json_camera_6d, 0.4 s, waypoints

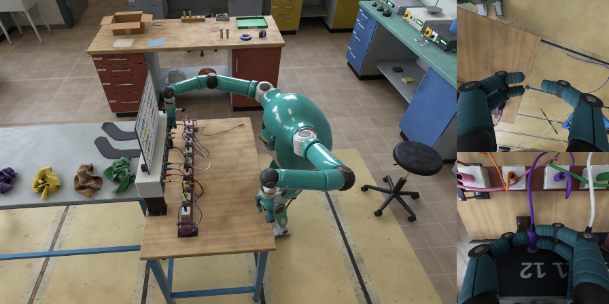R -329 -158 1743, 0 72 70, 11 69 -71, 7, tips 0 -13 128, 12 12 129, -12 11 129. L 151 260 1202, 2 71 70, 32 66 -68, 23, tips 0 21 129, 12 -20 130, -12 -20 130. Base. Camera 1300, -1 -71 -70
{"right": {"position": [-0.329, -0.158, 1.743], "rotation": [0.993, -0.082, 0.079, 0.114, 0.693, -0.712], "gripper": 0.007, "thumb": [0.000, -0.013, 0.128], "index": [0.012, 0.012, 0.129], "middle": [-0.012, 0.011, 0.129]}, "left": {"position": [0.151, 0.260, 1.202], "rotation": [0.948, -0.234, 0.216, 0.318, 0.662, -0.679], "gripper": 0.023, "thumb": [0.000, 0.021, 0.129], "index": [0.012, -0.020, 0.130], "middle": [-0.012, -0.020, 0.130]}, "base": [0.000, 0.000, 0.000]}

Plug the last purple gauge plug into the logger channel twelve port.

{"right": {"position": [-0.336, -0.158, 1.744], "rotation": [0.994, -0.080, 0.078, 0.112, 0.693, -0.712], "gripper": 0.000, "thumb": [0.000, 0.003, 0.118], "index": [0.012, -0.003, 0.121], "middle": [-0.012, -0.003, 0.121]}, "left": {"position": [0.150, 0.260, 1.202], "rotation": [0.948, -0.235, 0.215, 0.318, 0.662, -0.679], "gripper": 0.024, "thumb": [0.000, 0.021, 0.129], "index": [0.012, -0.020, 0.130], "middle": [-0.012, -0.020, 0.130]}, "base": [0.000, 0.000, -0.001]}
